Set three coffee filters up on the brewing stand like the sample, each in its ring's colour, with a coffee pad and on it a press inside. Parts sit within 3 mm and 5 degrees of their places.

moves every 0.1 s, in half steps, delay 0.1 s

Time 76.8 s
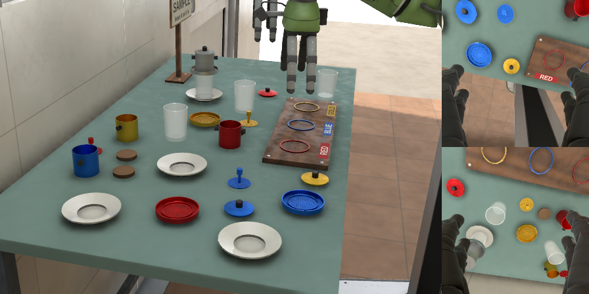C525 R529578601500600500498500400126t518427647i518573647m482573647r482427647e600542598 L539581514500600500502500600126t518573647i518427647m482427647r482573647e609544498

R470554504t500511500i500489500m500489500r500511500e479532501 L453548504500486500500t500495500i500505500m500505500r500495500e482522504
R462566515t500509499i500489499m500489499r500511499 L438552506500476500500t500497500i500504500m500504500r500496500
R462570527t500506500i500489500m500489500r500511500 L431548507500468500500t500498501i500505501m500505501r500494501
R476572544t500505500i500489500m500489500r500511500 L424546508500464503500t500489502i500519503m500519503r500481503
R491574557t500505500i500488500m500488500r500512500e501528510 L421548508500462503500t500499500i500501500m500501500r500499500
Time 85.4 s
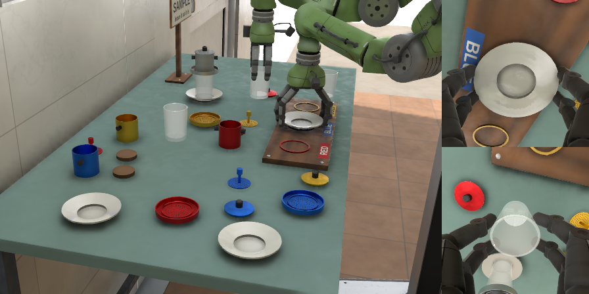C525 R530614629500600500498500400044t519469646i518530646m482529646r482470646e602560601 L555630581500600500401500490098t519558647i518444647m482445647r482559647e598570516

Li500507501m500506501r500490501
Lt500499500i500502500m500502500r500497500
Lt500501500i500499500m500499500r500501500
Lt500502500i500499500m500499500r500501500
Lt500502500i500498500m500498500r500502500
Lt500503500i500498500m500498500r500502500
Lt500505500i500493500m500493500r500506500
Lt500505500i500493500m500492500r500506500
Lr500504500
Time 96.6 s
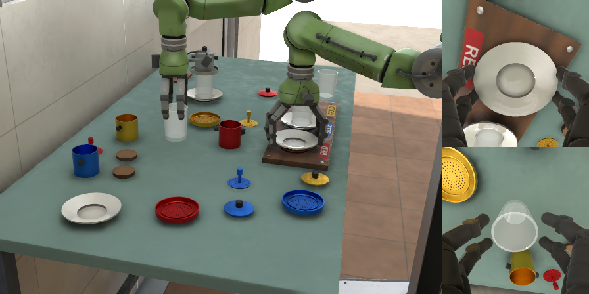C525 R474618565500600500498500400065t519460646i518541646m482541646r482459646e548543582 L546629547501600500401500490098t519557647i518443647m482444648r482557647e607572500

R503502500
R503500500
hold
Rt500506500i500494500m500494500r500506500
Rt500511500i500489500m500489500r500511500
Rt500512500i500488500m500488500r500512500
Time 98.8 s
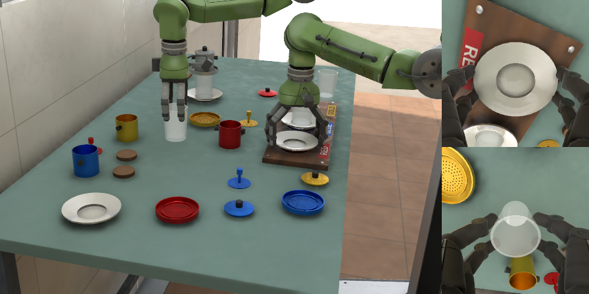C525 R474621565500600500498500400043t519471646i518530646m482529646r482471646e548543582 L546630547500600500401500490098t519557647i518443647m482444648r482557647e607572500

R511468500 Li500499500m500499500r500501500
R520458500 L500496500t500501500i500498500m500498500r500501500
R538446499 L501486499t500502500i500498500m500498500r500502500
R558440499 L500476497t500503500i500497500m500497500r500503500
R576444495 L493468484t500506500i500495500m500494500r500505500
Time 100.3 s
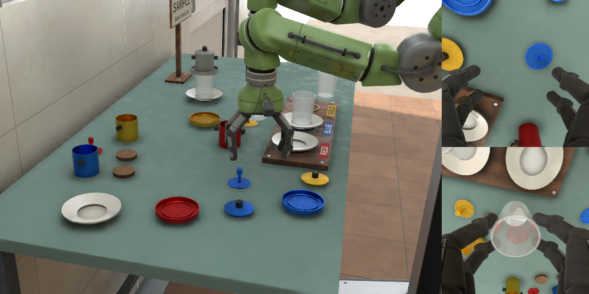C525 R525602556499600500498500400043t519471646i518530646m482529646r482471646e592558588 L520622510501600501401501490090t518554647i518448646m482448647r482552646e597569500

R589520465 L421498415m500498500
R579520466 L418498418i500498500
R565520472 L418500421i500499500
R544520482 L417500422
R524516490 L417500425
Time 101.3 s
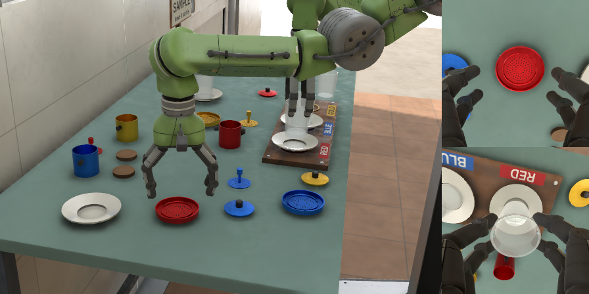C525 R546609547500600500498500400043t519471646i518530646m482529646r482471646e606563593 L482624474502600500401502490091t518553647i518447647m482447647r482553646e558555489

hold
hold
hold
hold
hold
R500500500
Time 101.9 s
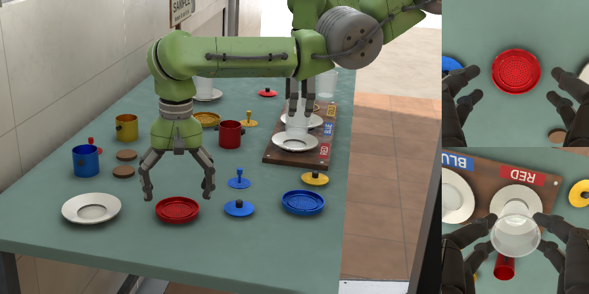C525 R546609547500600500498500400043t519471646i518530646m482529646r482471646e606563593 L481624473500600501400501490091t518553647i518447647m482447647r482553646e557554488

hold
R501500501
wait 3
R501504501 L501508501
R501510501 L500516503
R503518500 L500526503
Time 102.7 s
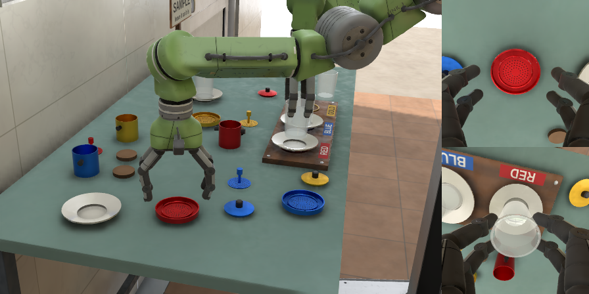C525 R546610547500600500498500400043t519471646i518530646m482529646r482471646e606563593 L481625473500600500400500490091t518553647i518447647m482447647r482553646e557555488

R501522501 L501532501
R501522501 L504534501
R501518501 L501526501
R503512500 L501518501
R503506500 L501508501
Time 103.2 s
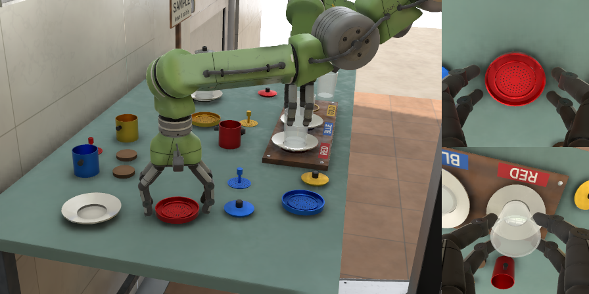C525 R546615547500600500498500400043t519471646i518530646m482529646r482471646e606565594 L481633474501600501400501490091t518553647i518447647m482447647r482553646e555555488

L504504501
hold
hold
Lt500497500i500503500m500503500r500496500
Lt500491500i500509500m500508500r500491500
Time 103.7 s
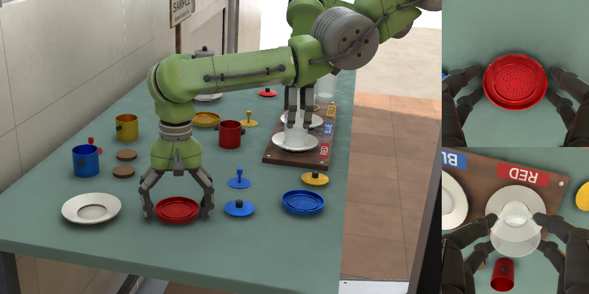C525 R546616547500600500498500400043t519471646i518530646m482529646r482471646e606565594 L481635474500600501400500490091t518553647i518447647m482447647r482553646e555555488

Lt500488500i500512500m500512500r500487500
Li500511500m500512500r500494500
Lt500494500i500505500m500505500r500495500
Lt500505500r500496500
Lt500501500i500509500m500508500r500489500
Lt500498500i500511499m500511499r500487499
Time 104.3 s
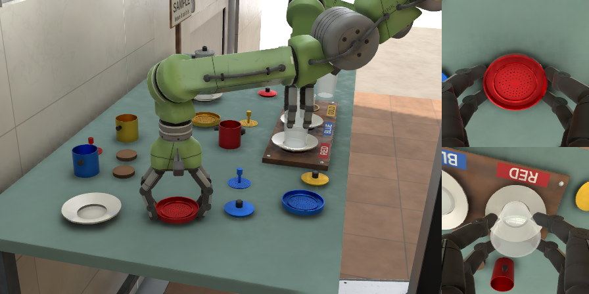C525 R546616547500600500498500400043t519471646i518530646m482529646r482471646e607565594 L481634474500600500400500490074t518546647i518456647m482456647r482544646e555555488

Li500511499
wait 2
R501500501t500503500i500495499m500495499r500505499 L503488503
Rt501500500i500499500m500499500r500501500 L507480507
Rt500499500i500501500m500501500r500499500 L518468521
R503496503t500499500i500502500m500502500r500499500 L535460538
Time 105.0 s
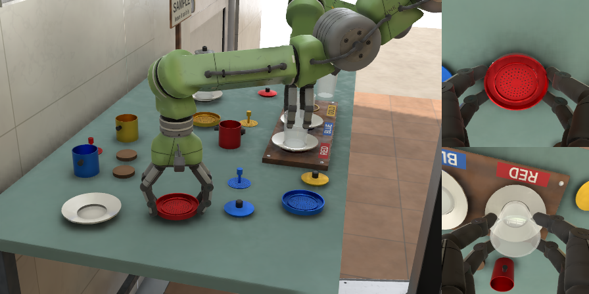C525 R546616547500600500498500400044t519470647i518530646m482530646r482470646e606565594 L482632474500600500400500490072t518545647i518458647m482458647r482544646e556555488

R503488503t499498500i500502500m500502500r500498500 L552454558
R503476503t500497500i500503500m500503500r500497500 L566454572
R500462506t500493500i500508500m500508500r500492500 L575456581
R493452513t500498500i500503500m500503500r500497500 L575458584
R479456530t500494500i500506500m500506500r500493500 L575460584
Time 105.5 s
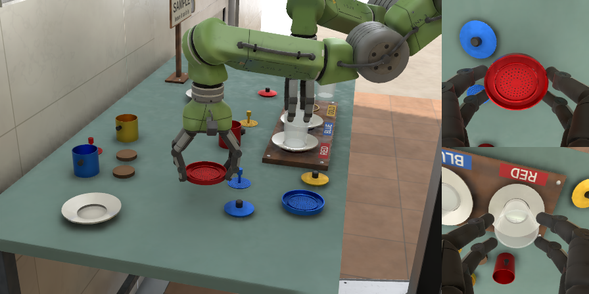C525 R546612547500600500498500400052t519466647i518534646m482534646r482467646e606564593 L494622488499600500400499490072t518545647i518458647m482458647r482544646e572563495

R463470548t500490500i500510500m500510500r500490500e490478499 L575462584e534504514
R450486566t500484500i500515500m500515500r500484500 L576464585
R439496578t500486500i500514500m500514500r500486500 L576464585500500500500
R438514582 L578466584
R439526580i500504500 L576466585
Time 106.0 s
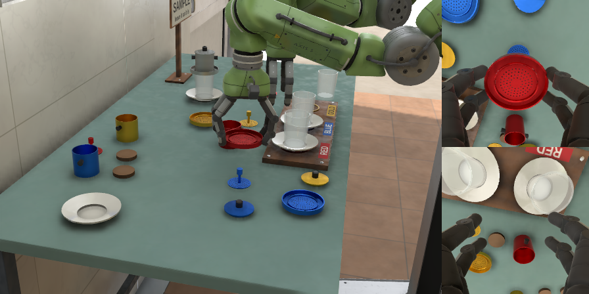C525 R534606562501600499498499400087t519448647i518551646m482551646r482449647e603560593 L515611512499600500401499490072t518545647i518458647m482458647r482544646e589565501

R442538578 L578470586
R445544575 L578476586
R450544566 L578480586
R459540555 L578484586
R473532535 L575492581e521494499
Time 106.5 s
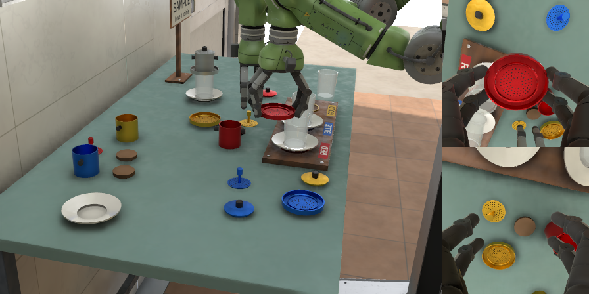C525 R521615580501600499498499400091t519446647i518553646m482553646r482447646e595562594 L532605531499600499401499490072t518545647i518458647m482458647r482544646e601565502

R487526518 L568500571e514496500
R496514507 L548510548e510500499
L528514528e504504499
L513510513e501502499
Le500502500
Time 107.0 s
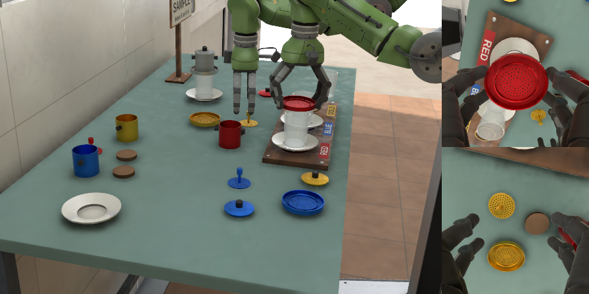C525 R517620585500600500498500400091t519446647i518553646m482553646r482447646e593563595 L546606546499600499401499490072t518545647i518458646m482458647r482544646e605565501

hold
hold
L503498500
hold
hold
R503498497
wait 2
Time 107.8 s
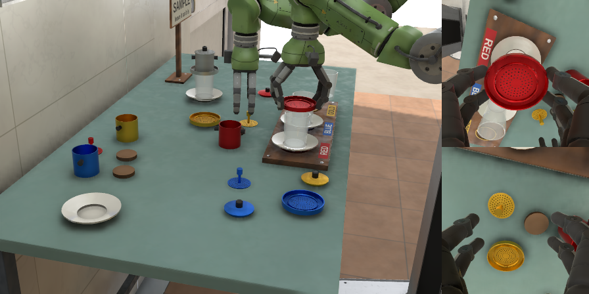C525 R517620585500600500498500400091t519446647i518553646m482553646r482447646e593563595 L547606547500600500401500490072t518545647i518458647m482458647r482544646e605565501

hold
L504506499
L504512499
L503518497
L501518499
L501514499
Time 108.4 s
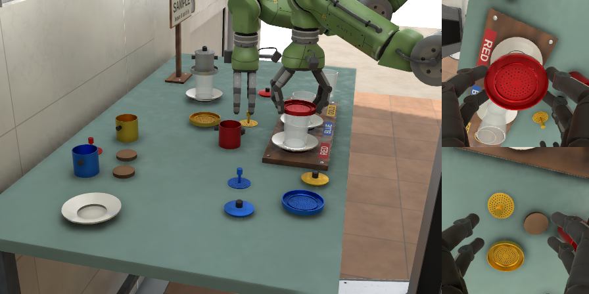C525 R517620585500600500498500400091t519446647i518553646m482553646r482447646e593563595 L547609547500600500400500490072t518545647i518458647m482458647r482544646e606566501

L501508501
hold
L503500500
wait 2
Lt500498500i500507500m500507500r500490500
Lt500499500i500502500m500502500r500497500
Lt500501500i500499500m500499500r500501500
Lt500502500i500499500m500499500r500501500
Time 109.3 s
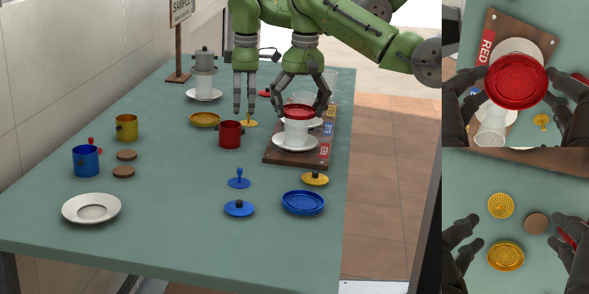C525 R517620585500600500498500400091t519446647i518553646m482553646r482447646e593563595 L547611547500600500401500490073t518546647i518457647m482457647r482545647e606567501

Lt500502500i500498500m500498500r500502500
Lt500503500i500498500m500497500r500502500
Lt500506500i500493500m500493500r500506500
Lt500505500i500492500m500492500
Li500493500
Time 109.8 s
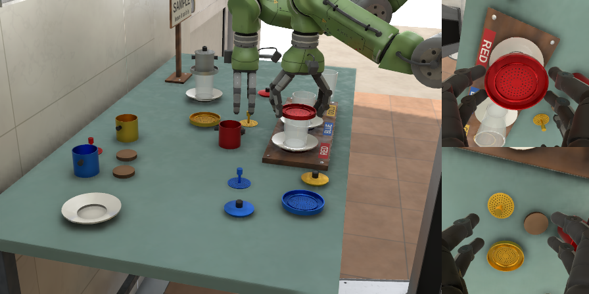C525 R517620585500600500498500400091t519446647i518553646m482553646r482447646e593563595 L547611547500600500401500490080t518550647i518454647m482453647r482548647e606567501

hold
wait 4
L501498499
L501488499
L500476497
R500490494 L492466486
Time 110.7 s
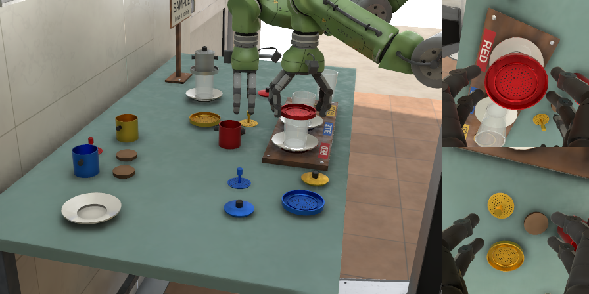C525 R517620585500600500498500400091t519446647i518553646m482553646r482447646e593563595 L547610547500600500401500490089t518553647i518448647m482448647r482552647e606567501

R499484484 L480462469500498500500t500502500i500498500m500498500r500502500
R494480460 L466470443500496500500t500507500i500492500m500492500r500508500
R490482436 L454482422499494499500t500513500i500487500m500487500r500513500
R490486414 L452500407499494499500
R496492400 L454512399499494501500
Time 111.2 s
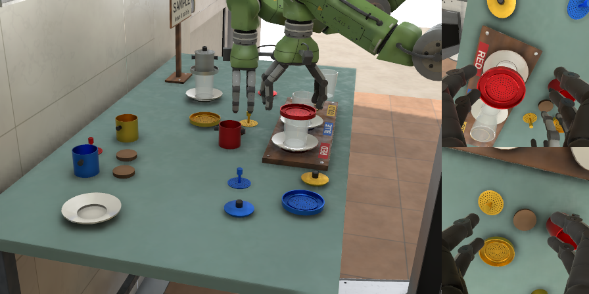C525 R516617579500600500498500400091t519446647i518553646m482553646r482447646e590562593 L542603538500600500401500488098t518557647i518443647m482443647r482557647e605563501

R507496394 L462524397499494501500e504500493
R513496394 L468530397499494501500r500501500
R520500395 L479536397499492501500
R524502397 L485536397499492501500
R529502398 L492534395497492503500
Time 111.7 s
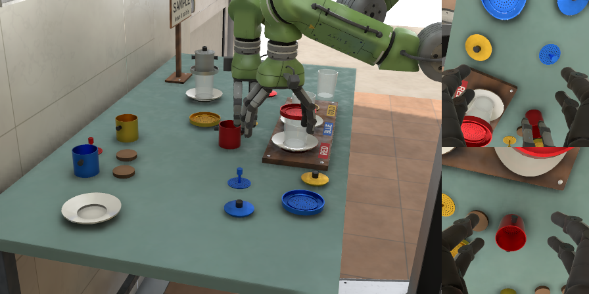C525 R516616554500600501498501400091t519446647i518553646m482553646r482447646e585561584 L531608513501600501401501483116t518566647i518435647m482435647r482566647e605563499

R534504401 L499532394497494503500
R538506403 L509528393497494500500
R541506403 L516524391497492500500
R543506404 L523520393497492500500
R545506404 L530516394497492500500
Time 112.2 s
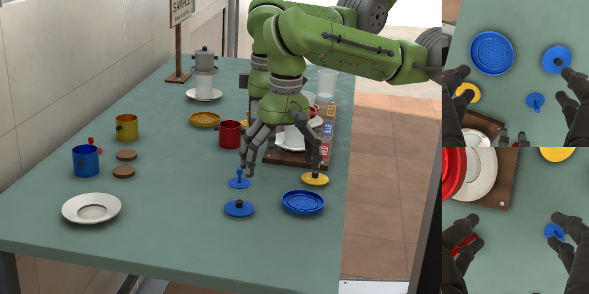C525 R525618525500600501498501400091t519446647i518553646m482553646r482447646e584560574 L531617483501600501403501476116t518566647i518435647m482435647r482566647e605565498

R547508405 L537512395499494501500
R544508405499500501500 L543510395497494500500
R544508405 L545506398497494500500
R541508408 L548504401497492500500
R537510415 L548504410497494500500
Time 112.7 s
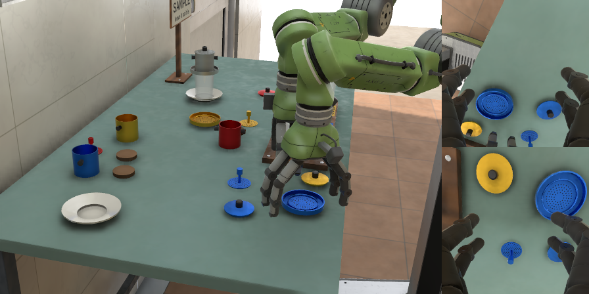C525 R536620500500600501498501400091t519446647i518553646m482553646r482447646e583557560 L540620455500600501405500470116t518566647i518435647m482435647r482566647e605565496

R528512427 L543502421497494500500
R518514451 L533502445
R511512475 L521502468
R504508493 L510500487
hold
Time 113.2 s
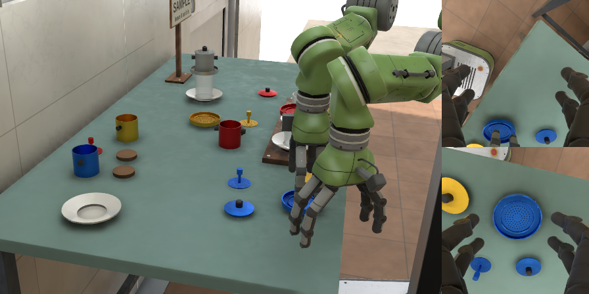C525 R543624483500600501498501400091t519446647i518553646m482553646r482447646e582551549 L549621438500600501406500466116t518566647i518435647m482435647r482566647e603565493

hold
hold
hold
hold
R500498503
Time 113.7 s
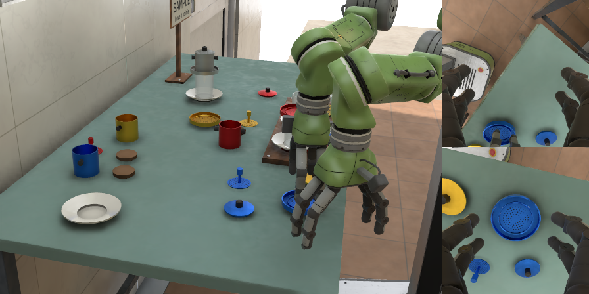C525 R543624483500600500498500400091t519446647i518553646m482553646r482447646e582551549 L549621437500600500406500466116t518566647i518435647m482435647r482566647e603565492

hold
L500498503
R501500504
hold
hold
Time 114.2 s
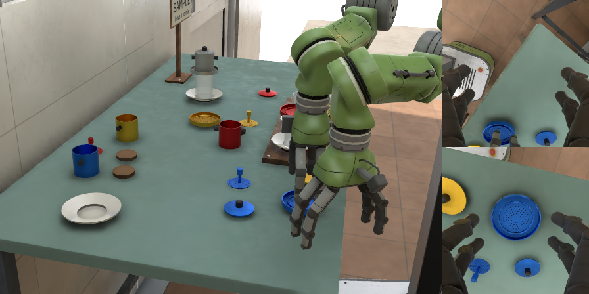C525 R542624483500600500498500400091t519446647i518553646m482553646r482447646e582552549 L549621437500600500406500466116t518566647i518435647m482435647r482566647e603565492

R503506500
R503516500
R503526500
R501532501
R501532501
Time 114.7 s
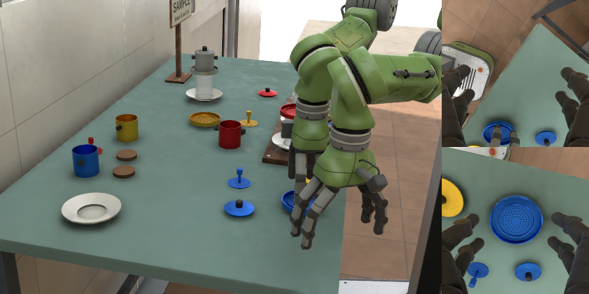C525 R542628483500600501498501400091t519446647i518553646m482553646r482447646e582552548 L549621437500600500406500466116t518566647i518435647m482435647r482566647e603565492

R503528503
R501518501
R501510501
R501502501
hold
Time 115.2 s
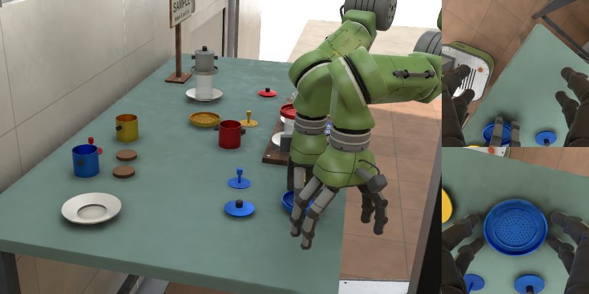C525 R542634483500600501498501400091t519446647i518553646m482553646r482447646e581551547 L549621437500600500406500466116t518566647i518435647m482435647r482566647e603565492

Rt500506500i500497500m500497500r500503500
Rt500512500i500491500m500491500r500509500
Rt500513500i500488500m500487500r500512500
Ri500488500m500489500r500511500
Rt500493500i500499500m500500501r500505500
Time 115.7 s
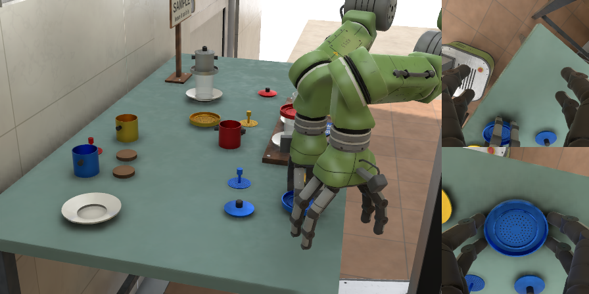C525 R542634483500600500498500400074t519456647i518547646m482546646r482454646e581551547 L549621437500600500406500466116t518566647i518435647m482435647r482566647e603565492

Rt500495500i500496500m500496500
Rt500501500i500491500m500491500r500509500
Rt500506500i500488499m500487499r500512499
hold
Rr500513499
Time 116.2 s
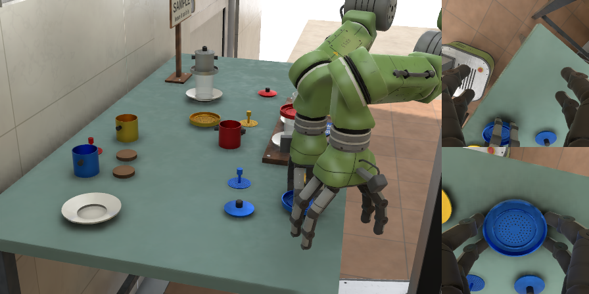C525 R542634483500600500498500400073t519454647i518543647m482543647r482455647e581551547 L549621437500600500406500466116t518566647i518435647m482435647r482566647e603565492

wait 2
R503492503 L503498494
R501482504 L503498486500498500500
R503464511 L503498475
R504448524 L503498466
R506436548 L504498467
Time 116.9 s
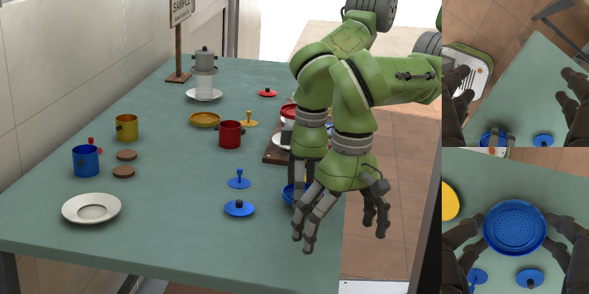C525 R543629484500600500498500400073t519454647i518543646m482543647r482455647e582552549 L549621433500600500406500465116t518566647i518435647m482435647r482566647e602565491

R508432568 L503496477
R510432583
R510434589
R510440595
R511446596
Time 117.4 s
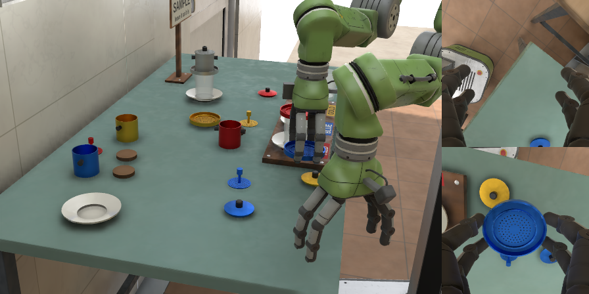C525 R544614500499600499498499400073t519454647i518543646m482543647r482455647e588559564 L550621429500600500406500465116t518566647i518435647m482435647r482566647e600564487

R511452599
R510456600
R511466605
R511474608
R511482610
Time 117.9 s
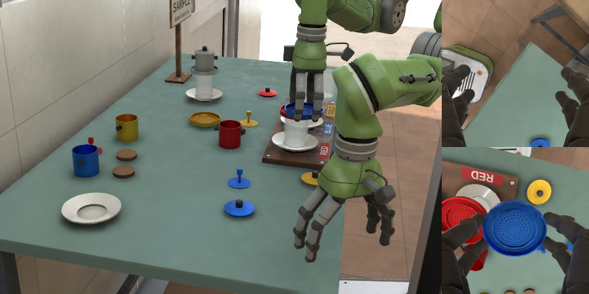C525 R547601528499600499498499400073t519454647i518543646m482543647r482455647e597560581 L549621429500600500406500465116t518566647i518435647m482435647r482566647e600564487

R511490610
R512498612
R512502609501500499500
R511504602
R511506588
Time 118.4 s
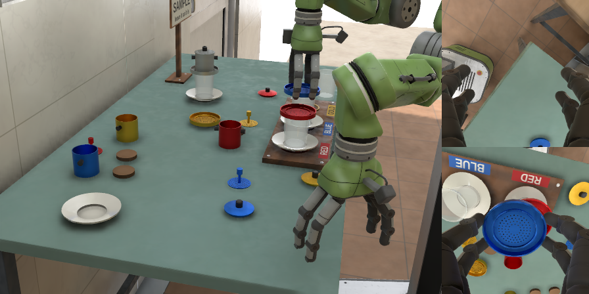C525 R549600555500600499498498400073t519454647i518543646m482543647r482455647e609560596 L549621429500600500406500465116t518566647i518435647m482435647r482566647e599564487

R508508562
R506508540
R503504520
hold
hold
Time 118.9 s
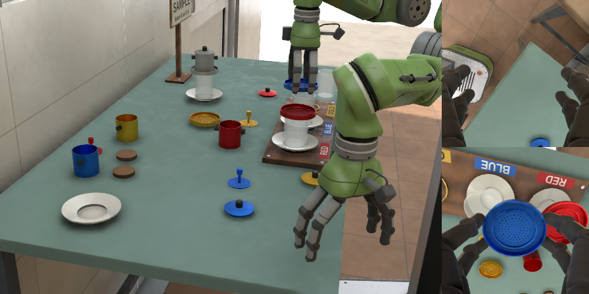C525 R550601567500600499498499400073t519454647i518543646m482543647r482455647e617559600 L550621429500600500406500465116t518566647i518435647m482435647r482566647e600564487

hold
B501501497
B502504490
R501500501 B503509479
Rt499503500 B505514467
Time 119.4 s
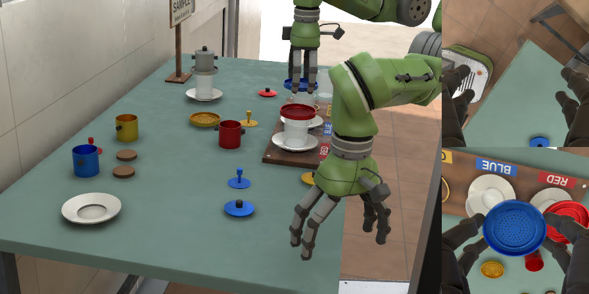C525 R550601568500600500496500400073t519454647i518543646m482543647r482455647e617559599 L547621430500600500406500467116t518566647i518435647m482435647r482566647e598564487

L500502497 B507519455
B509523445
B510527436
B512530430
B513532424
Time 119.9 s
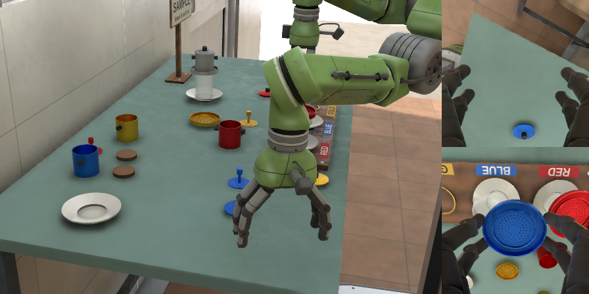C525 R550601571500600500480500402073t518454647i518543646m482543647r482455647e622559591 L526621435500600500402500482116t518566647i518435647m482435647r482566647e585564483

B514533420
B514534417
B514534416
B514534417
B514533421
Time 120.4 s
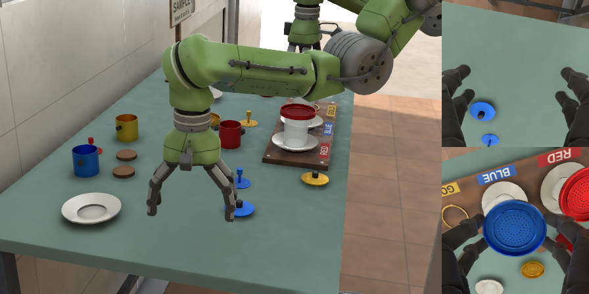C525 R552601576500600500451500413073t518454647i518543646m482543647r482455647e626559575 L486621455500600500401500514116t518566647i518435647m482435647r482566647e560564482

B513531426
B511528433
B510525440
B508521450
B506517460
